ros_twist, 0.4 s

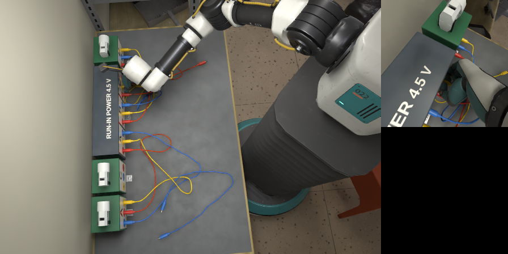R 293 -633 37, 44 4 -90, -64 -69 -35, 0, tips 17 37 106, 18 58 108, 7 45 63, -10 43 56, -22 42 51. Base. Camera 490 -141 1094, -22 -18 -96, -65 76 0

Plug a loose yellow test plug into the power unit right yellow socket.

twist: {linear: {x: 0.000, y: 0.001, z: 0.001}, angular: {x: 0.00, y: 0.00, z: 0.00}}
gripper: {position: 0.005}
thumb: {thumb_x: 0.000, thumb_y: -0.009, thumb_z: 0.001}
index: {index_x: 0.000, index_y: 0.009, index_z: -0.004}
middle: {middle_x: 0.000, middle_y: 0.000, middle_z: 0.000}
ring: {ring_x: 0.000, ring_y: 0.000, ring_z: 0.000}
little: {little_x: 0.000, little_y: 0.000, little_z: 0.000}
cmd_vel: {linear: {x: 0.000, y: 0.000}, angular: {z: 0.000}}
